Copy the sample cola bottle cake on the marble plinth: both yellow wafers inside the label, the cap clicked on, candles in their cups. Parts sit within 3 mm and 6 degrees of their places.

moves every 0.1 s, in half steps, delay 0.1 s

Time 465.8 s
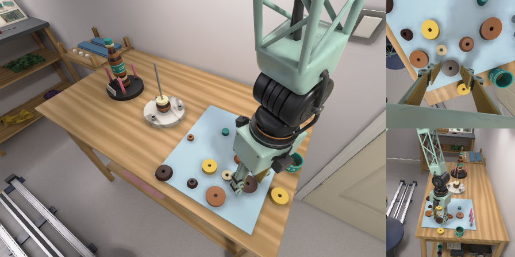C550 R533635306500600500589500546064e490444279

hold
hold
hold
R500500500500500500495
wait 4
R500478500
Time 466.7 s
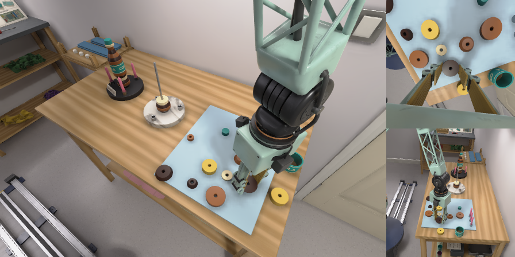C550 R533635306500600500589500546055e490444279

R498454502
R489434512
R478434526
R459438546
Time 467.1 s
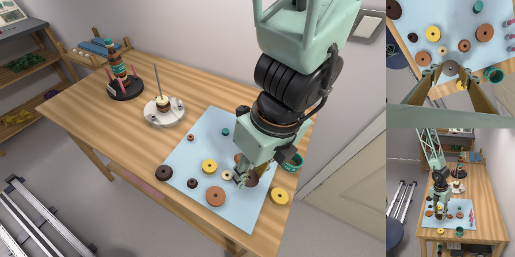C550 R531623308501600500589499546055e482436277

R447444562
R439450570
R437450572
R437450572
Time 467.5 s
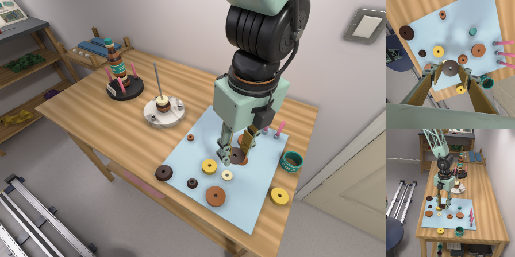C550 R521613320501600499589499546055e472430280

R437450572
R437450572
R438448574
R438450574
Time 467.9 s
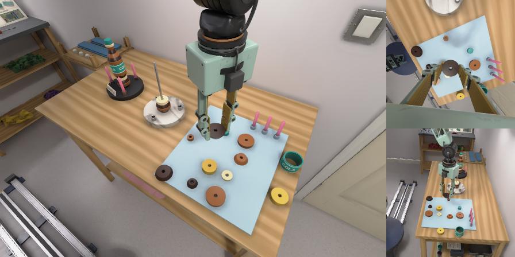C550 R508602335502600499589499546055e458424285

R439450572
R439450572
R436448574
R436448574
